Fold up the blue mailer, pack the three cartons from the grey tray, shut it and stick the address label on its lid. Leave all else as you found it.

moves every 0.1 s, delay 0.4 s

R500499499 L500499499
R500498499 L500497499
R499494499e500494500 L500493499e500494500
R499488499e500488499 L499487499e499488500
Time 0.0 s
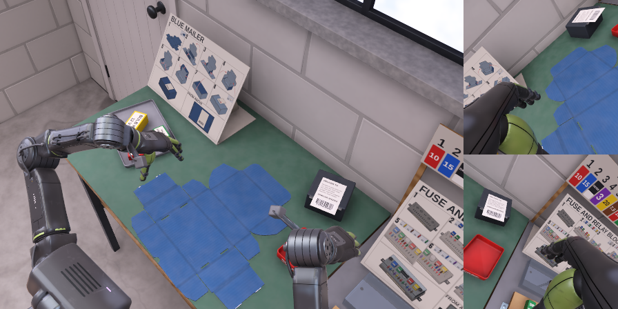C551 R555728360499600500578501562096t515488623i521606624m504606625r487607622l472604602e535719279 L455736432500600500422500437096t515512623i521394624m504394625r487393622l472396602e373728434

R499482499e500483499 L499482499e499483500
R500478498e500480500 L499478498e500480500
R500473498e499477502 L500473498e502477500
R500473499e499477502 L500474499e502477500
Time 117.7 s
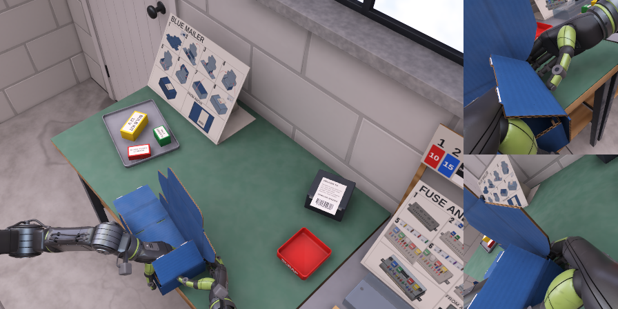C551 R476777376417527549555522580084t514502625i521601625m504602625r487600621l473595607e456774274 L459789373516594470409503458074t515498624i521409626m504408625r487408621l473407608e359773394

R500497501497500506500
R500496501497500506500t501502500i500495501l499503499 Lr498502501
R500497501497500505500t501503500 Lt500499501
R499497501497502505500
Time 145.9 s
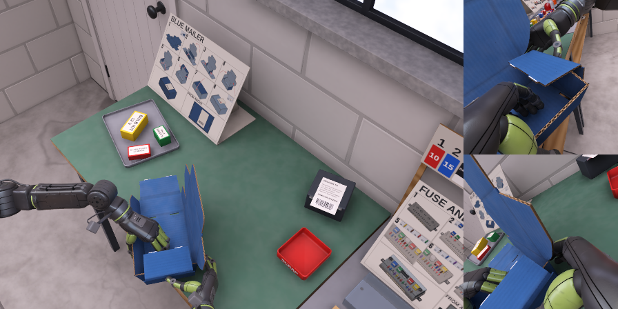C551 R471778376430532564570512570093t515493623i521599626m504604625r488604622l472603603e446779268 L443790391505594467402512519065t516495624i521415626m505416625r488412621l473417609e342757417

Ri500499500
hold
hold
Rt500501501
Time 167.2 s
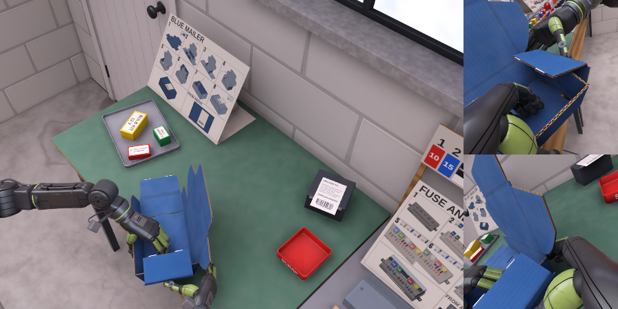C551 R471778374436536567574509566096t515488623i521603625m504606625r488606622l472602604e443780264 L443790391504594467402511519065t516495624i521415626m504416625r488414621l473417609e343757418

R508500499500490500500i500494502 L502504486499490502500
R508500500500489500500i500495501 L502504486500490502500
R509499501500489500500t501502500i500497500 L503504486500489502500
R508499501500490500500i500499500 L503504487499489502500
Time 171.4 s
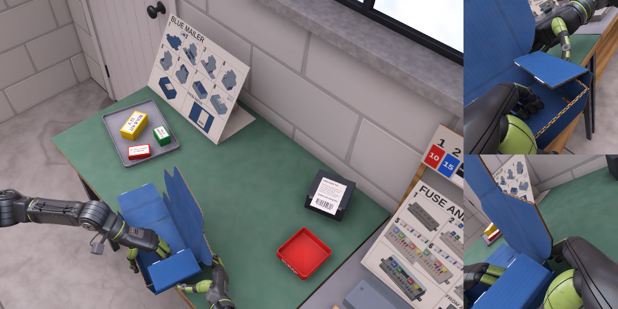C551 R476778375420538546552507585095t515492623i521598627m504606625r488607622l472602603e457773273 L446790383513594469401510488066t514496624i521414626m504415625r488419621l473417610e343762413

hold
hold
Rt501500500
hold
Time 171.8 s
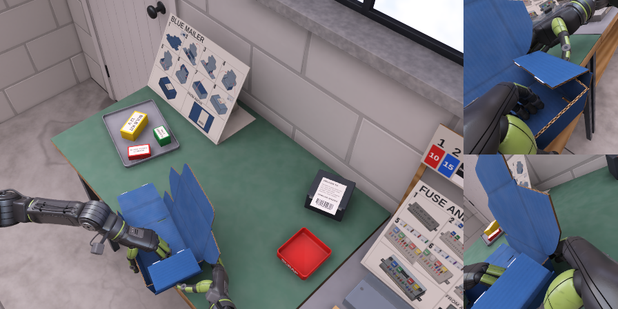C551 R476778375420538546552507585096t515492623i521606624m504606625r488607622l472603603e457773273 L446790383513594469401510488066t514496624i521414626m504415625r488419621l473417610e343762413

hold
R501499500500498499500 L500504497500498502500
R502499502500497499500i501502499 L501504496500496502500
R503499503500495500500 L503504495499494502500
R504499504500494500500 L504504494499492502500
R505499505500493500500 L505504494499491502500
R505499506500492500500 L506504494499490502500
R505499506500492500500t500501500 L506504494500489502500
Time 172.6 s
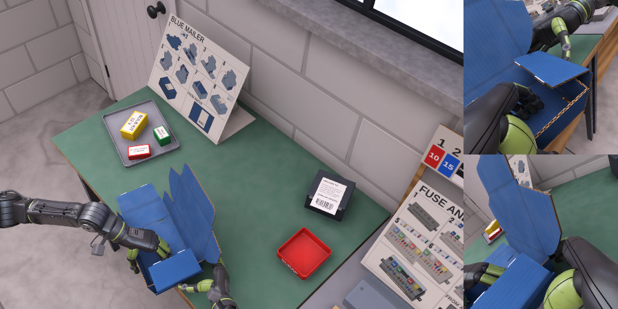C551 R476778375420539545551507586096t516491623i521607624m504606625r488607622l472603603e458772274 L447790383514594469401510486066t514496624i521414626m504415625r488419621l473417610e343763412

R504499506500492499500 L506504494500489502500
R504499505500492499500 L506504494499490502500
R503499504500493500500 L505504495499492502500
R501499502500496500500 L503504496500495502500
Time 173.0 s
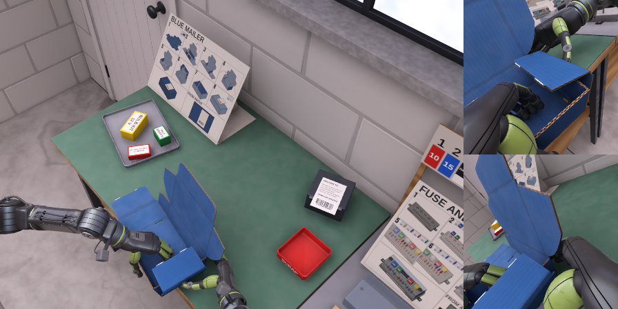C551 R479778377415538536541507591096t516491623i521606624m504606625r488607622l472603603e462769280 L449790381518594470404510474066t514496624i521414626m504415625r489420621l473417610e345766409

L500504498500497502500
hold
hold
hold
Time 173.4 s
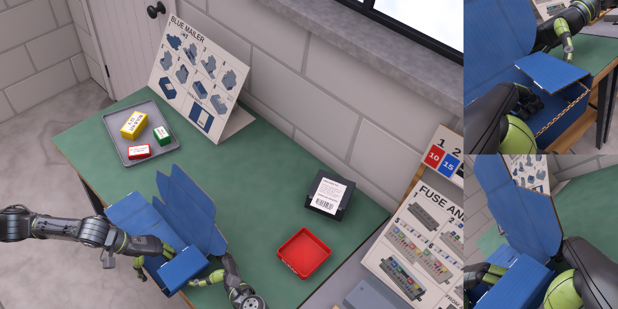C551 R481778379411538526531507595096t515492623i521606624m504606625r488607622l472603603e467764288 L452790379521594473408510461066t514496624i521414626m504415625r489420621l473417610e348769404

hold
hold
Ri500502499
hold
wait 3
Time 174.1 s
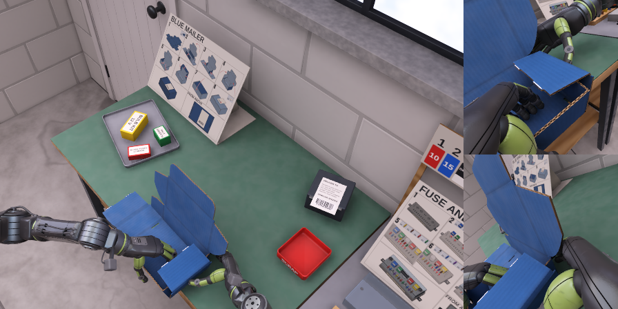C551 R481778379411539525530507595096t515492623i521605624m504606625r488607622l472603603e467764289 L452790379522594474409510460066t514496624i521414626m504415625r489420621l473417610e349770403

hold
Rt501500500
hold
Ri500503499
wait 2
R499499500
hold
Ri501499500
hold
Ri501498501
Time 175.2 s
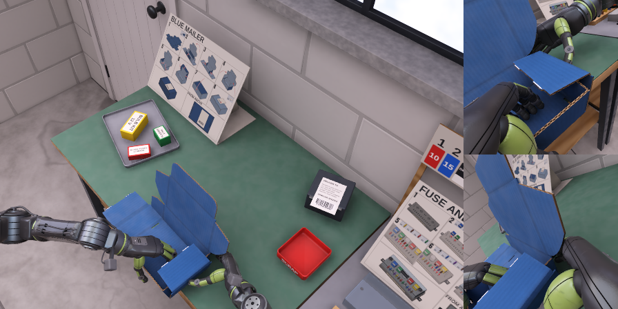C551 R481778379411539525530507595096t516492623i521608623m504606625r488607622l472603603e467764289 L452790379522594474409510460066t514496624i521414626m504415625r489420621l473417610e349770403

R499499500i500498501
hold
Ri500497501
Ri500497501
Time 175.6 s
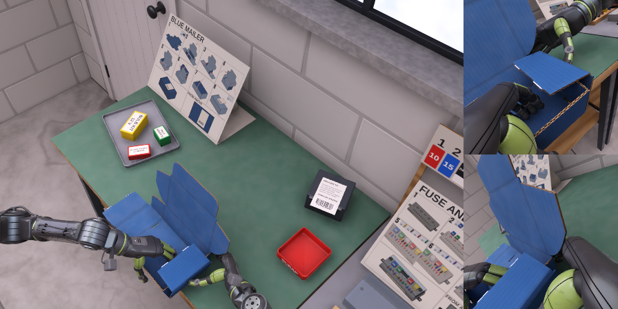C551 R481778379411539525530507595096t516491623i521608623m504606625r488607622l472603603e467764289 L452790379522594474409510460066t514496624i521414626m504415625r489420621l473417610e349770403

Ri500497501
hold
hold
Ri500497501
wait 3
Ri499497501 L500506499
Rt501503501i499494502m500498500r500497500l500499500 L500508499
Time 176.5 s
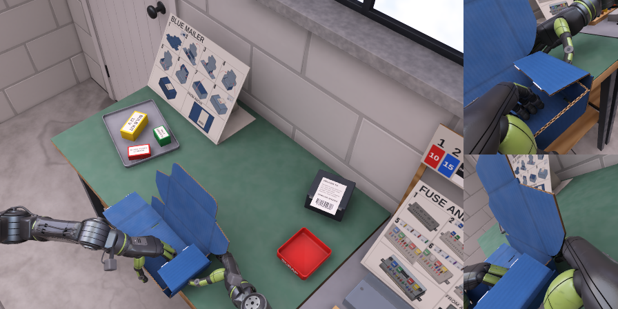C551 R481778379411539525530507595096t516491622i521606624m504606625r488607622l472603603e467764289 L452790379522594474409510460066t514496624i521414626m504415625r489420621l473417610e349770403

R498499498500501500500
R498499497500503501500t501506503i500490503m500495500r500495500l500499501 L499508499
R498500497500503502500
R497500497499503502500t500503502i500496501m500495500r500496500l499500500
R497499497499503502500t499504500m500501500r500496500l500497501
R497499497500504501500t499508500i500497500m500501500
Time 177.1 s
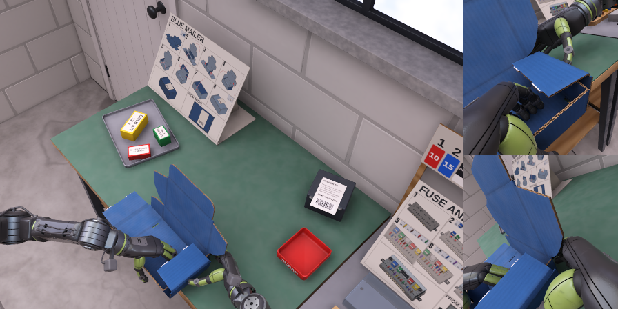C551 R480778379411539526531507595096t516493623i521604625m504604625r488604622l473599605e467764288 L453790379522594474409511460066t514496624i521414626m504415625r489421620l473417610e349770403

R497499497500504501500i500496501m500501500r500498500
R497499496500503502500
R497499497500503502500t501504500i500495501m500498500r500498500l500499501
R497499497500503502500t501504500i500494501m500497500r500497500
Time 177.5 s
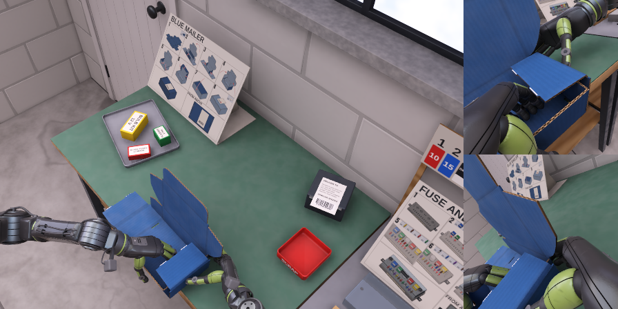C551 R480778378412537529534509594089t515497625i521602625m504600625r488600622l472599605e465766285 L453790379523594474409511460066t514496624i521414626m504415625r489421620l473417610e349770403

R497499497500503502500i500494501l500498501
R497499497500503501500t501503500i500494501m500497500r500497500l500498501
R497499496499503501500t501503500m500497500r500499500l500498501
R496499496499503502500i500494501
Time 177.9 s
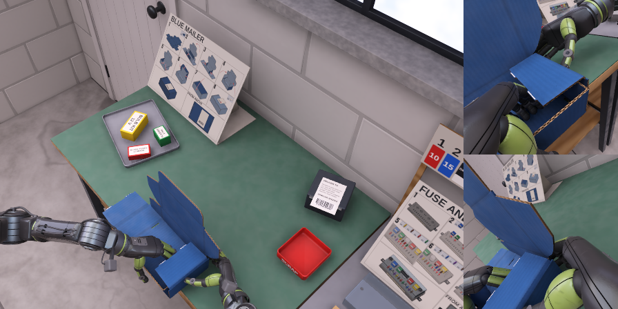C551 R478778377413535534539510591083t514504625i521601625m504601625r488597622l472598606e463768282 L453790379523594474409511460066t514496624i521414626m504415625r489421620l473417610e349770403

Rt502502500
Rm500496500
hold
hold
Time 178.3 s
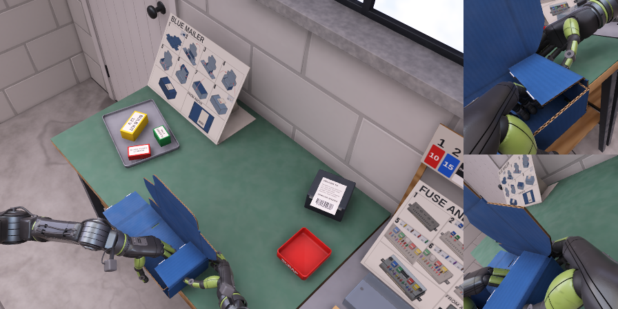C551 R478778376413533537543511590078t513506625i521600625m504600625r488597621l472596607e462770279 L453790379523594474409511460066t514496624i521414626m504415625r489421620l473417610e349770403

R499497500499500501500
R500496500497500502500
R500495501496501503500
R500494502496502503500
R499493502495503503500t502504500i500494500m500496500l500498501
R498494503495504503500
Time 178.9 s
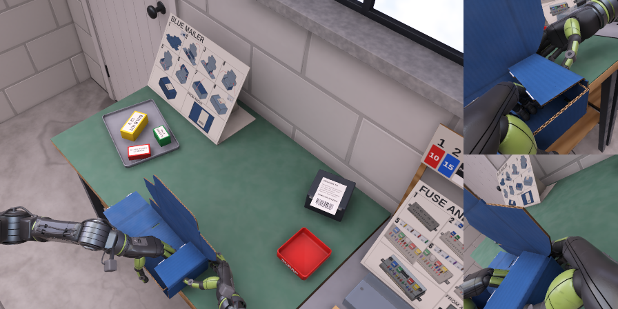C551 R478778376414532539544512589078t513507625i521599625m504600625r488598621l472594607e461770279 L453790379523594474409511460066t514496624i521414626m504415625r489421620l473417610e349770403

R497495503495504501500i500495500m500496500
R496496502495505499500t501504500i500495500m500495500l500498501
R495498501498504497500t502505500l500498501
R494501500501502495500t502505500i500495500
